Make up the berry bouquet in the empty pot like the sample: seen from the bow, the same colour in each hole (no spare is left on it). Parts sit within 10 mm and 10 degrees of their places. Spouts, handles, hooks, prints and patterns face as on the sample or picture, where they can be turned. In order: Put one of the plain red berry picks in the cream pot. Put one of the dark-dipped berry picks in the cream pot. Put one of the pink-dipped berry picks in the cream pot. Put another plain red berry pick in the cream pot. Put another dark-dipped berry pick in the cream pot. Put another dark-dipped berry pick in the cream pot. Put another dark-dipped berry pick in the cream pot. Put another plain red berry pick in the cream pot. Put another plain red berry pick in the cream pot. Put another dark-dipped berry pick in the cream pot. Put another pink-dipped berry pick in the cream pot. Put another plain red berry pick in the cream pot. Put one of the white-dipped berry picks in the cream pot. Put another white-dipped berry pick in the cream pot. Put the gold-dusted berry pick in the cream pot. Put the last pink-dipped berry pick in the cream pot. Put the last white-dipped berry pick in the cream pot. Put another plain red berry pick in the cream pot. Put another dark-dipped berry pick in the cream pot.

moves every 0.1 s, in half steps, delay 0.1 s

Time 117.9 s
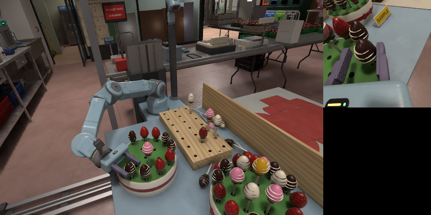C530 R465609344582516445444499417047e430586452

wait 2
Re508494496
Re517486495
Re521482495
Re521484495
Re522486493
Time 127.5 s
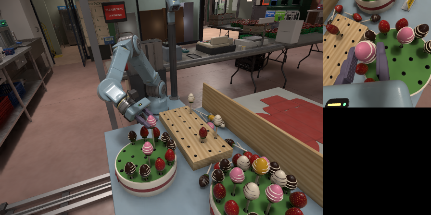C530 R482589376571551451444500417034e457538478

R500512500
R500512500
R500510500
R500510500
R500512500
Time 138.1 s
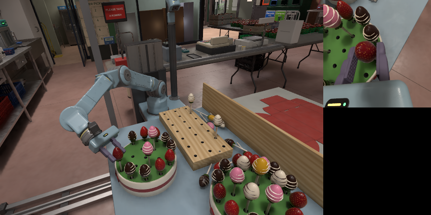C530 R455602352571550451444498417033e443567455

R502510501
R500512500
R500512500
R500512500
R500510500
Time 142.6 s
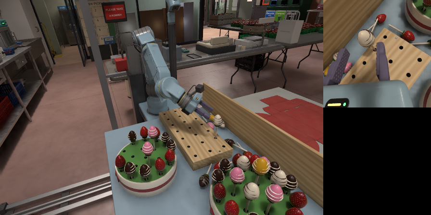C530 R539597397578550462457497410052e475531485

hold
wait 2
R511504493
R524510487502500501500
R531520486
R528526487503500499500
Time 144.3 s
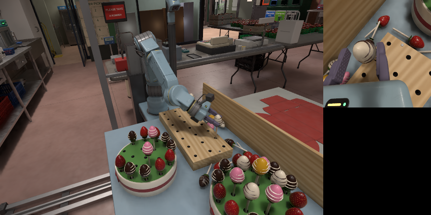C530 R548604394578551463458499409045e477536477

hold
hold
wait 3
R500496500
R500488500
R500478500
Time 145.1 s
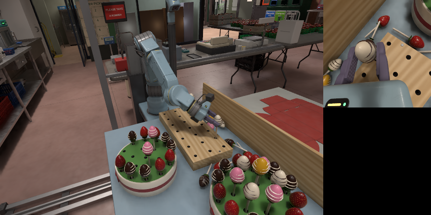C530 R548604394578551463458499409033e477535477

R500468500
R500454500
R498444499
R486444493
R468452484
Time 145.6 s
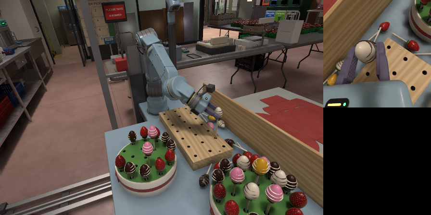C530 R548593394578551463458499409033e479532482

R445450469497500497500
R425442462494502493500
R410442456495502492500
R405442458492502493500
R399448461491502495500
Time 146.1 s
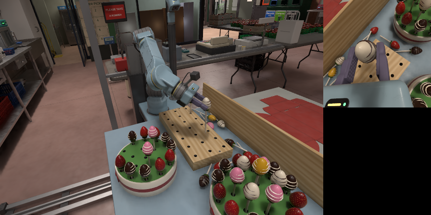C530 R531578386579546461457497410033e474531484

R398448464491502495500
R395452466493502495500
R393456467e453520483
R391464466498504499500
R390476464
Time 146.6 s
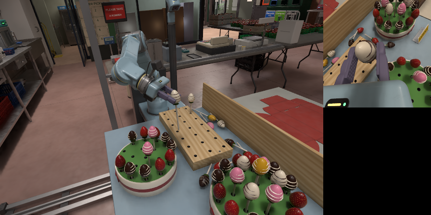C530 R502565376580541457455493411033e464535480

R395496461502506501500
R401520457505508504500
R417548452507508505500
R438572449509510505500
R457584454508510507500
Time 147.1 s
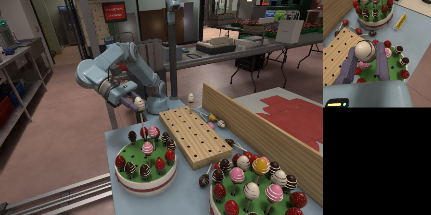C530 R474567365577544453450495414033e453546469

R473582462506510507500
R486564475505508504500
R494544487
R498522495
R498506499
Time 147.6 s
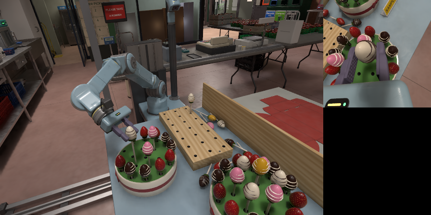C530 R467586357571550451444498417033e451555461

hold
hold
hold
R499504502
R499508502
R498510499
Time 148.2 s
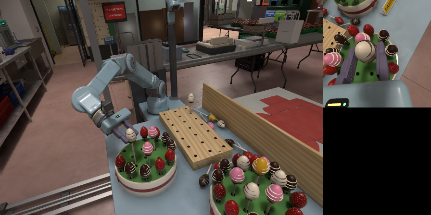C530 R467588357571550450444498417033e450555461

R500510500
R500512500
R500510500
R500512500
R500512500
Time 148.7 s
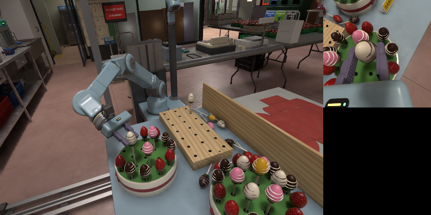C530 R466590357571550451444498417033e450555461

R500512500
R500510500
R500510500
R500512500
R500512500
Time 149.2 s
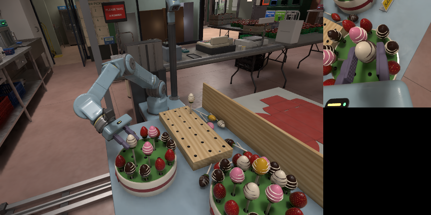C530 R466594357571550451444498417033e449556461

R500512500
R500512500
R500510500
R500510500
R500510500
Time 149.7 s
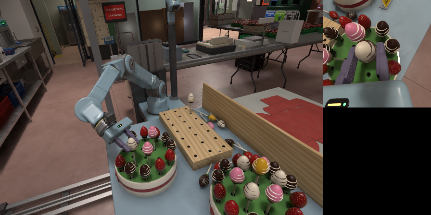C530 R466597357571550451444498417033e449556461

R500510500
R500512500
R500512500
R500510500
R500506500
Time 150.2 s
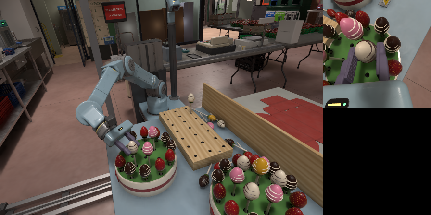C530 R467600357571550451444498417033e448557460

hold
hold
R500502500502500501513
hold
hold
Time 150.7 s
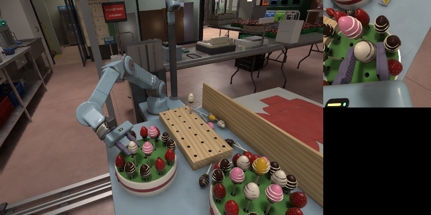C530 R466601357571550451444498417041e448557460

hold
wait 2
R492486499
R482472502
R478458513
R481452527502500501500
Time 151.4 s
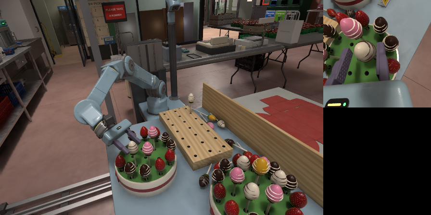C530 R465598357571550451444498417046e448557460

R499458549513498505500
R517470568524498511500
R539480585525498513500
R556488597523500513506
R564494598517502511500e547428581
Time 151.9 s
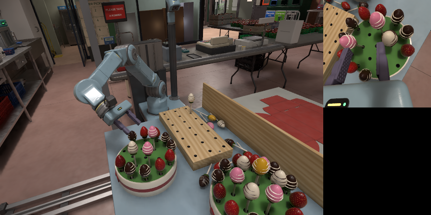C530 R467588372568561459445506417046e454544471

R568498598513504511500
R568500598510504512500
R572500595510502512500
R570502594510502512500
R570502592510502512500
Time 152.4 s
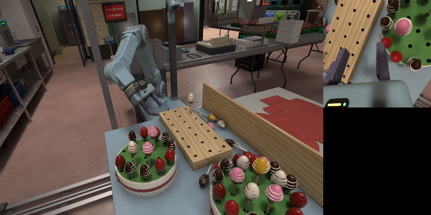C530 R486587399559573466442510419052e468527495

R570504594512502515500
R569506591512502515500
R570506592513502517500
R570506592514502520500
R569508590515502523500
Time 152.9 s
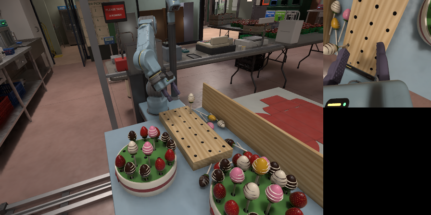C530 R506588424547584472438509422052e480519517

R565510588516502527500
R559512577510502529500
R546516560507500528500
R530522539502500522500
R515522518500502513500
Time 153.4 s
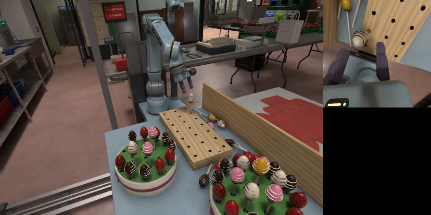C530 R522591446524595481436501423052e484518530

R506516507
hold
hold
hold
R503510499
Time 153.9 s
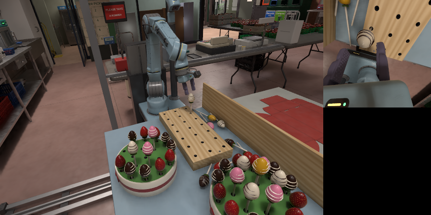C530 R524594449519596481436497424052e484518530

R503524497502500501500
R505538493
R505542493502500501500
R505534498
R506522502
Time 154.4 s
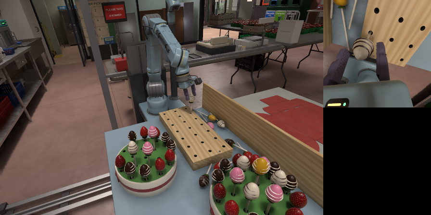C530 R526602447518597482436498424052e485518525

R505514504
R503506503
R501502503
hold
hold
R500500500500500500480
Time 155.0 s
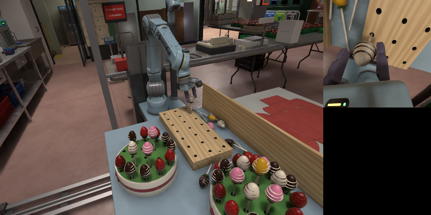C530 R527605448518597482436498424052e485518524

hold
hold
hold
hold
hold
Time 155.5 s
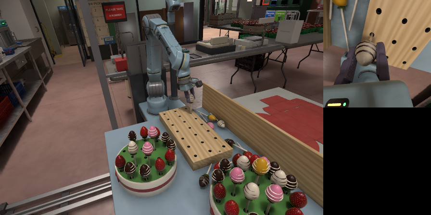C530 R527605448519597482436498424034e485518524

R500496500
R500490500
R500480500
R500470500
R500452500
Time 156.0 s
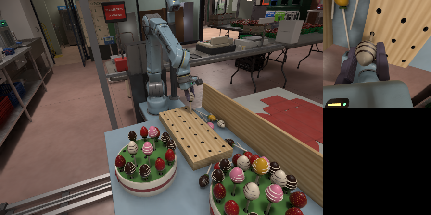C530 R527602448518597482436498424033e485518525

R499438497
R492436486498506499500
R482440468495514496500
R470444442487524489500
R457448420480528484500
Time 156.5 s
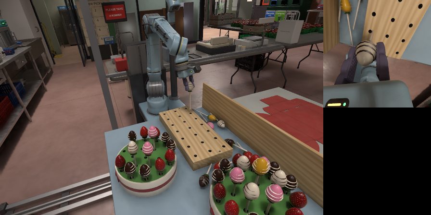C530 R524586443519596478430497429033e484518529

R449450407480526484500
R448454400482524485500
R448460400486522486500
R448464400489518490500
R446468397495516492500
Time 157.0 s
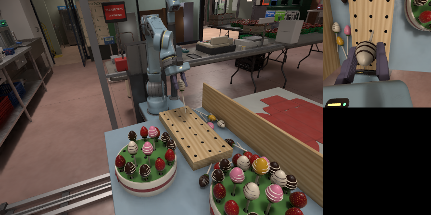C530 R510573417524587458415499448033e482519521

R446472399500516496500
R445480401504516500500e480528403
R447486401510518502500
R451498407513518505500
R461504420514514507500
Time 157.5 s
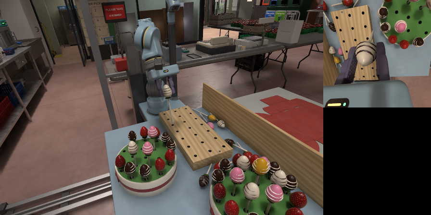C530 R494568389519589459407502462033e478526495

R462518424517516511500
R463538427519520511500
R473556441517522511500
R480568456512522509500
R489566472507518505500
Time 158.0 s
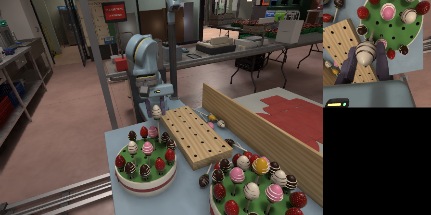C530 R485578370504596472402499480033e480543467

R494552487503510503500
R498532495
R501512498
R500502500498500499500
hold
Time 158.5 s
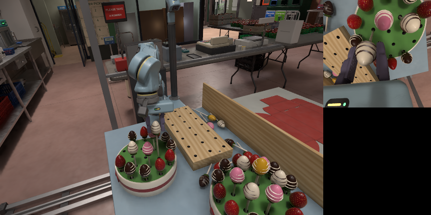C530 R484588368501597474401497486033e481547462

hold
R499504497
R499508497501500498500
R498514499
R498518499
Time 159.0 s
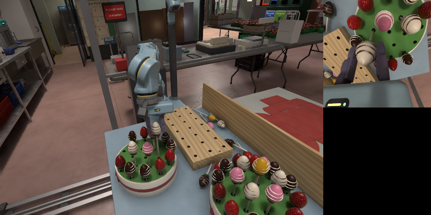C530 R483589367502597474401498486033e481547463

R500524500
R500530500
R500534500
R500536500
R500532500e491500501
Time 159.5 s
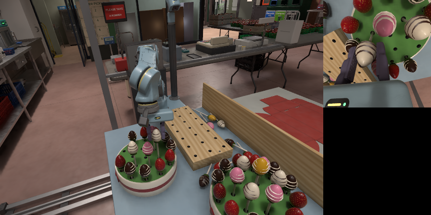C530 R483597367502597474401498486033e480547463

R500522500
R498512499
hold
hold
hold
R502498501500500500514
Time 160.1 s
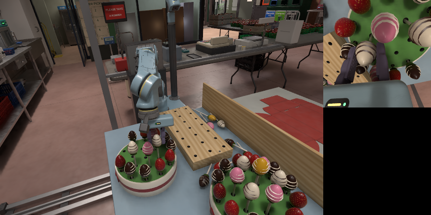C530 R483601367502597474401498486033e479547463

hold
R500500500
hold
hold
hold
R495484502
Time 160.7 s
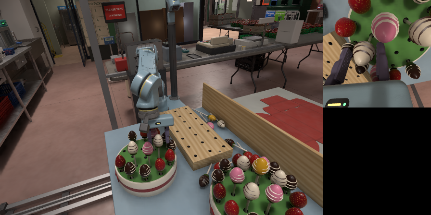C530 R483601367502597474401498486047e479547463

R490468505
R491456514499496502500
R499452521499488502500
R504452529500472504500
R505458534501456509500
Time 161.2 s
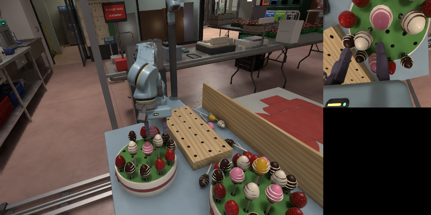C530 R482592370502596474402497482047e479544466

R510462538499448508500
R514466542497444508500
R519470546497442509500
R524472551497442509500
R530476556495444509500e488466555
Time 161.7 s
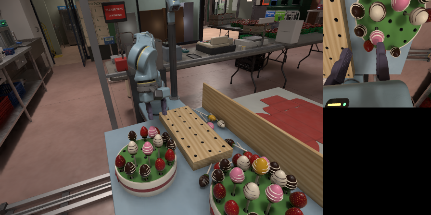C530 R485582381507596474422489438047e477536476

R533480561493444508460
R538486565493444508460
R545490570493444508460
R546496570493446508466
R546500570492446510500
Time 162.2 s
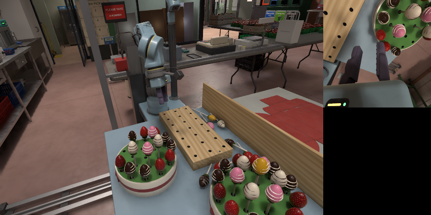C530 R495577398514595473467479408020e476526493

R553508571492446510500
R553512569492446510500
R553516569494446511500
R554520567494446511500
R557526566495446513500
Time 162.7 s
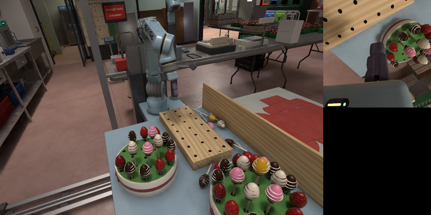C530 R510579417518595474519471406000e479521510

R555530565495446513500
R554532561496446511500
R554534556498446512500
R553538552498446512500
R550542550498446510500
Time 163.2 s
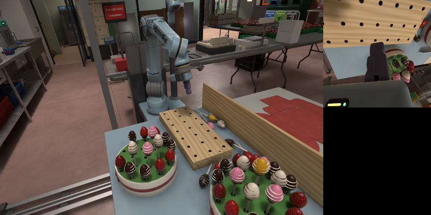C530 R525588435520596480567472431000e483519519

R547544547498444510500
R546544543498444510500
R544544537498444510500
R541546534498444510500
R538548531499444508500e498508459
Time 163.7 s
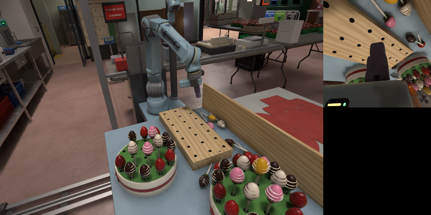C530 R539599447519597488595479476000e485520516

R535548526498444506500
R529546519498444506500
R528546521498444506500
R522542515497450503500
R517540511497456503500
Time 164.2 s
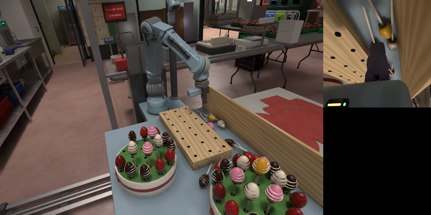C530 R548613454517598496594485529000e485522504

R513536505497468501500
R509530503499480502500
R504516501500490500500
R502504501
hold
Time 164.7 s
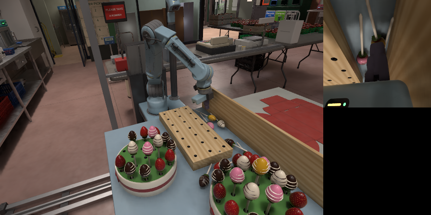C530 R552621456516599499583487554000e487525496

hold
R500500500500500500514
hold
hold
hold
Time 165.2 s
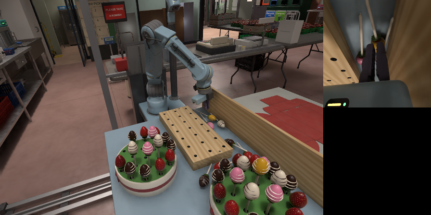C530 R552621456517599499583487554010e487525496

R503508499500502500500
R505520498
R510536497500502500500
R511546498500504500500
R510546497
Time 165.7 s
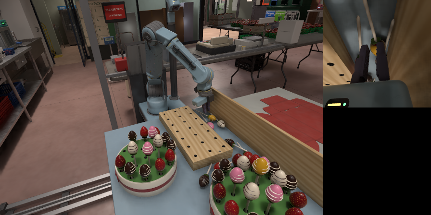C530 R553626456517599498584487553014e488527492

R503534497
R501524498
R497512497
R497506497
hold
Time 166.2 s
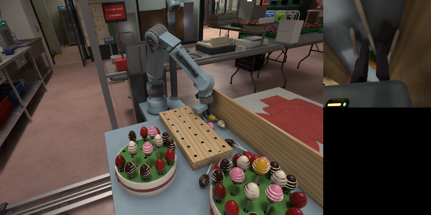C530 R554634455517599498584487552014e491530487

hold
hold
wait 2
R500500500500500500493
hold
hold
